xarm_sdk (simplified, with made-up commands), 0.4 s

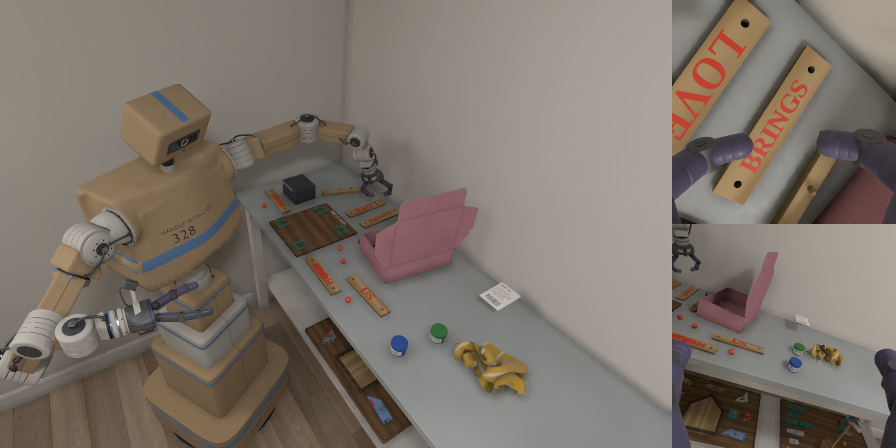R 370 -260 346, 51 86 -7, 83 -46 33, 126, tips 0 -74 146, 0 74 147. L 415 685 106, 25 29 -92, 93 18 31, 40, tips 0 29 130, 0 -28 131. Base. Camera 920 -647 1030, -37 70 -61, 87 49 3
right.set_servo_cartesian([370.0, -260.0, 346.3, 102.2, -70.5, 137.9])
right.set_gripper_position(850)
right.move_thumb(0.0, -74.4, 146.1)
right.move_index(0.0, 73.6, 146.7)
left.set_servo_cartesian([415.2, 685.3, 106.2, 161.3, -13.0, 105.4])
left.set_gripper_position(268)
left.move_thumb(0.0, 28.8, 129.9)
left.move_index(0.0, -27.5, 130.7)
base.move(0.0, 0.0, 0.0)

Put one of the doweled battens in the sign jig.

left.set_servo_cartesian([371.7, 726.0, 111.4, 157.3, -2.4, 136.8])
left.set_gripper_position(269)
left.move_thumb(0.0, 28.6, 129.6)
left.move_index(0.0, -28.1, 130.8)
